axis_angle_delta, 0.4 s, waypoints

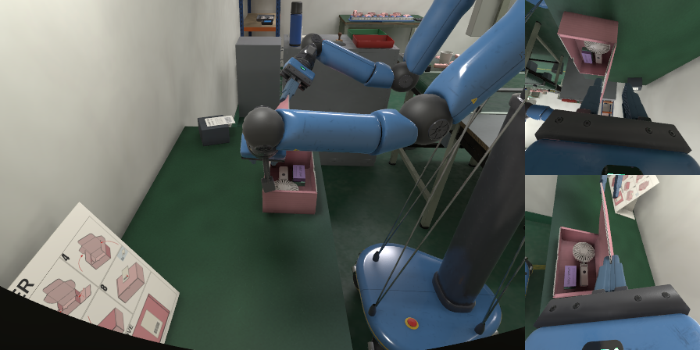R 582 -89 273, 37 76 -53, 82 -1 57, 2. L 633 199 230, 4 -71 -70, 100 0 5, 38. Base. Camera 591 887 648, 5 -83 -56, -100 -6 -1

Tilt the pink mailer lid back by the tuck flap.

right position: -2.8 0.2 -3.4; rotation: 0.00 -1.00 0.01 36.7; gripper: 0.0
left position: 0.2 0.0 -0.1; rotation: 0.59 0.74 0.32 0.1
